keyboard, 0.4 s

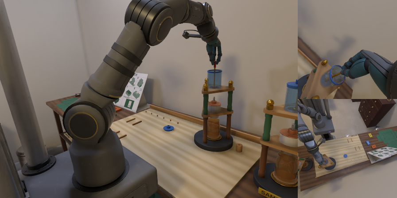R 267 102 786, 6 100 7, 74 -9 67, 0, tips 13 32 104, 18 42 105, 3 47 106. Base. Camera 492, -2 30 95, 100 8 0

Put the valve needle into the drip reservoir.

> a1 r14 s1 z5 thumb 1 -5 1 index -1 3 0 middle 0 5 1
